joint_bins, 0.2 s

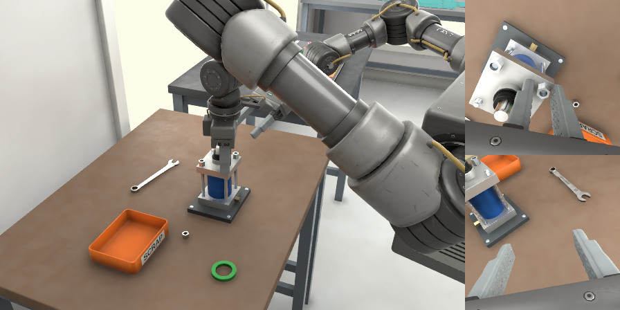R joints 98 35 -118 96 -7 15 -94, 617 -62 101, 22 83 -50, 97 -26 0, 70. L joints 127 14 -129 105 -54 28 -149, 514 149 132, 0 0 -100, -56 83 0, 21. Torso joints 639. Base. Camera -3 776 658, 53 -67 -53, -78 -62 0

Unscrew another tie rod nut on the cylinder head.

128 128 128 128 128 128 128 162 128 128 128 128 128 128 128 0 128 128 128 128
